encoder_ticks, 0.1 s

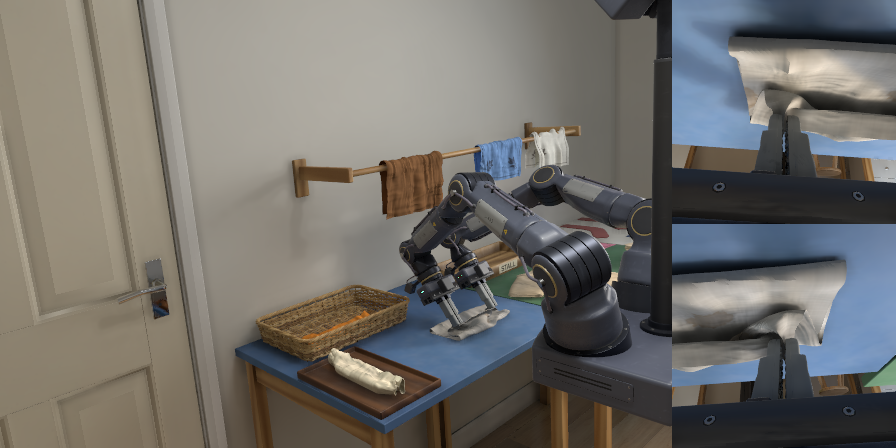R joints 9 75 30 61 141 -93 -150, 484 -126 35, -58 0 -81, 0 -100 0, 3. L joints -25 79 -26 56 16 89 10, 478 39 36, -59 -1 -81, 1 -100 0, 2. Torso joints 524. Base. Camera -476 1191 631, 76 -62 -20, -64 -76 -9
2154,2898,2388,2738,3657,987,345,3,1767,2946,1747,2680,2230,3059,2163,2,524,0,0,2048

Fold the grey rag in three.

2154,2899,2387,2736,3656,987,345,4,1768,2948,1747,2676,2230,3060,2163,4,524,0,0,2048
